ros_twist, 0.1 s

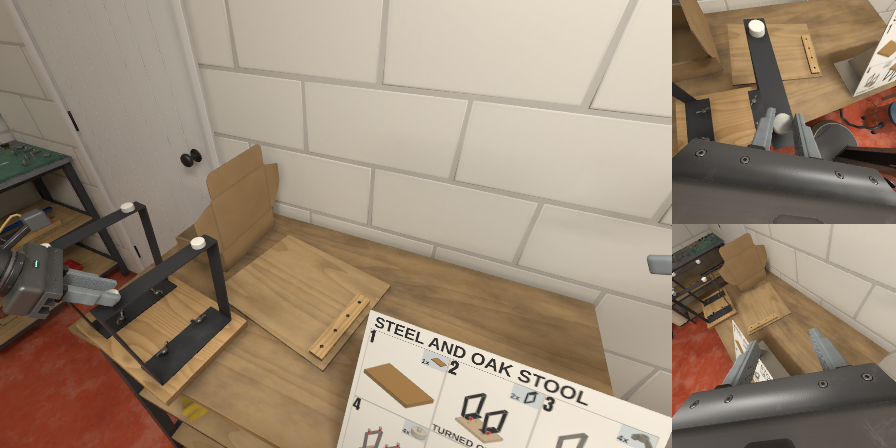R 481 -318 473, 58 58 -57, 71 -70 0, 70. L 427 459 302, 48 -48 -74, -72 -69 -2, 26. Base. Camera 134 15 723, 79 14 -60, 18 -98 0

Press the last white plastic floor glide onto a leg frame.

right_twist: {linear: {x: 0.000, y: 0.000, z: 0.000}, angular: {x: 0.00, y: 0.00, z: 0.00}}
right_gripper: {position: 0.070}
left_twist: {linear: {x: 0.000, y: 0.000, z: 0.000}, angular: {x: 0.00, y: 0.00, z: 0.00}}
left_gripper: {position: 0.000}
cmd_vel: {linear: {x: 0.000, y: 0.000}, angular: {z: 0.00}}
